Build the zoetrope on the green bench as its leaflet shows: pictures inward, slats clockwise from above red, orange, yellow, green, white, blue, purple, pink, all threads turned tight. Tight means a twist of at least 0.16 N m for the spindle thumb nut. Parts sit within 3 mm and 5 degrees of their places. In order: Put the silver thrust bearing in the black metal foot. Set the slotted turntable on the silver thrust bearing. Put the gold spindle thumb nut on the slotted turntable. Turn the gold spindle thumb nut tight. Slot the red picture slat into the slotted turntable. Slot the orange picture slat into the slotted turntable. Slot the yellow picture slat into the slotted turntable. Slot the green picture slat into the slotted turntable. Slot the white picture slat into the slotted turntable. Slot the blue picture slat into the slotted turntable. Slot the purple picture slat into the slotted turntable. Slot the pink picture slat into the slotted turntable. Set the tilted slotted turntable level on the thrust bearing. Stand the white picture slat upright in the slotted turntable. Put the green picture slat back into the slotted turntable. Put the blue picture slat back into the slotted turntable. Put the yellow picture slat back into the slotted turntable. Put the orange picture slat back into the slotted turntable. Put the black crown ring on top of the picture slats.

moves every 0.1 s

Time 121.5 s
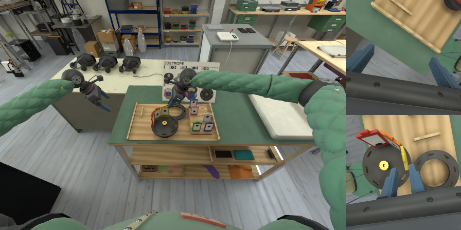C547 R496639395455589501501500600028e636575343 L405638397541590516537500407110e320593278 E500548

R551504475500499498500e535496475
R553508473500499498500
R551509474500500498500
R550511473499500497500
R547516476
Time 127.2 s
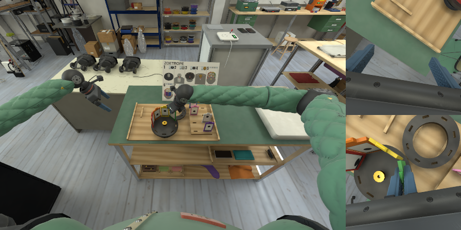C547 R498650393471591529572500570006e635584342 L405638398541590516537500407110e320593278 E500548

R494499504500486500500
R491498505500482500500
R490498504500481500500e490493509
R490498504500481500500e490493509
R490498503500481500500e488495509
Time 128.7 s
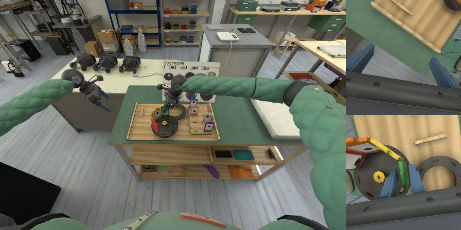C547 R485651397459591500501500600023e624580350 L405638397541590516537500407110e320593278 E500548

hold
hold
R505489499
R512478499
R522467499
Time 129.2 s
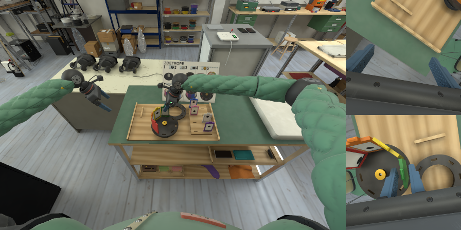C547 R487647397459591500501500600023e626578349 L405638397541590516537500407110e320593278 E500548

R532465498500499500506
R544477496e530487484
R554494496500500501500e537495476
R559505495e538500472
R560507496
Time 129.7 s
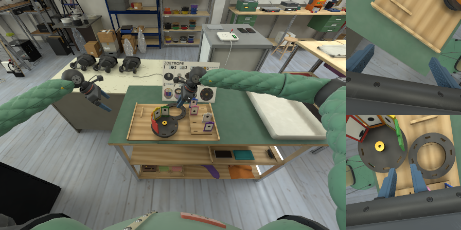C547 R510639396459591500501500600029e645572338 L405637398541590516537500407110e320593278 E500548

R559507496
R560507495
R558508495
R557510495500499501500e527499470
R554516496
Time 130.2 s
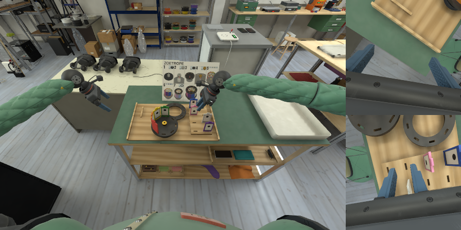C547 R540644395458591500500500600029e663571320 L404638398541590516537500407110e319593278 E500548

R547523496
R530531497
R513534499
R504531500
R501524499
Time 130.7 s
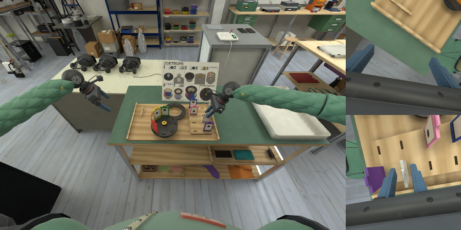C547 R553659394458591500500500600029e668576312 L404638398541590516537500407110e319593279 E500548

R500513498
R500504498
hold
hold
R500499499500500500472
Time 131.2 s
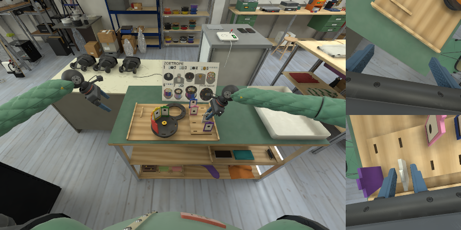C547 R553663394458591500500500600029e667578312 L404638398541590516537500407110e319593278 E500548

R500499499
hold
hold
hold
hold
R501497498
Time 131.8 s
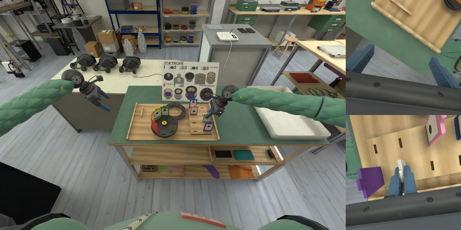C547 R553663394458591500500500600006e667578312 L404638398541590516537500407110e319593278 E500548

R501490499
R499480499500501500500e498491506
R494469500500504500500
R487462501500507500500
R478463503500511500500
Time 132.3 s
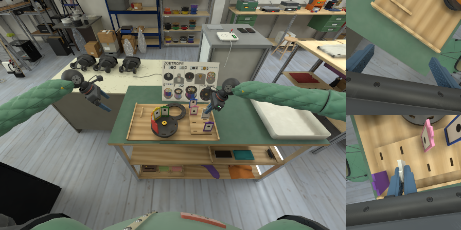C547 R549650395458591503507500600006e668573313 L404638398541590516537500407110e319593278 E500548

R471469504500515500500
R466480505500517500500
R465490506500518500500
R464496505500518501500
R465497505500519501500e475505526
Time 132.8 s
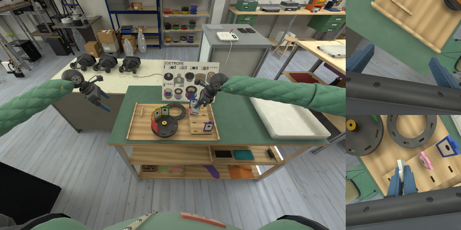C547 R531643398461591515537501593006e661572322 L404638398541590516537500407110e319593278 E500548

R464496505501519500500
R465495505501518500500
R465496504500518500500
R465497503500518500500
R465498499501517500500
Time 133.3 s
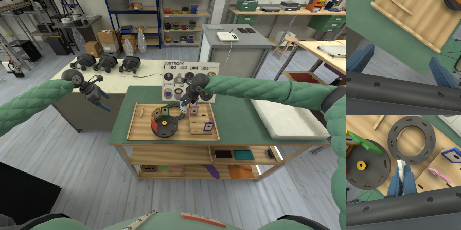C547 R512642401468591527565500576006e647576335 L404638398541590516537500407110e320593278 E500548

R466499494501514500500e469508523
R470501487500508500500
R476502482500503500500
R483505483
R490506488
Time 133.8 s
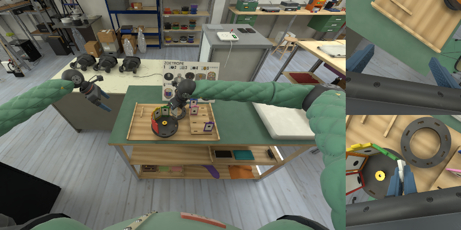C547 R499644394471591531573500569006e637579342 L405638398541590516537500407110e320593278 E500548

R495508493
R499508496
R501505498
hold
hold
hold
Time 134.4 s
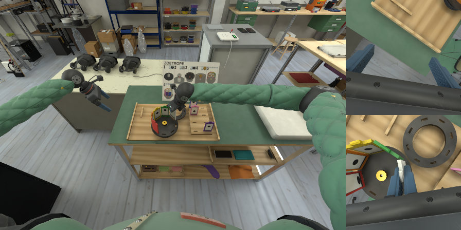C547 R498647393471591531573500569006e635582342 L405638398541590516537500407110e320593278 E500548

R501499499
R501500499
R502502499
R502503499
R501504499
R501504499
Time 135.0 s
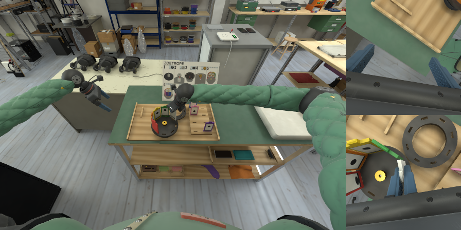C547 R498648393471591531573500569006e635583342 L405638398541590516537500407110e320593278 E500548

R501505499
hold
hold
hold
R498499501500494500500
